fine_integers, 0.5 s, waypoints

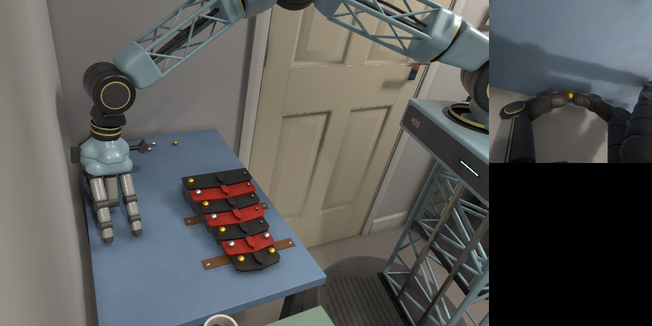R 929 17 10, 14 8 -99, -52 86 -1, 7, tips 0 -17 159, 30 125 157, 0 13 161, -30 125 157. Camera 743 665 555, -17 -83 -54, -99 13 11
92934,1737,1007,-8028,28699,579,659,0,-1696,15850,3034,12502,15673,0,1293,16079,-3034,12455,15687

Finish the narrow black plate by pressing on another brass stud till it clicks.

92764,1887,2431,-8029,28705,582,0,0,-1063,15408,3034,11425,16526,0,124,15411,-3034,11378,16562
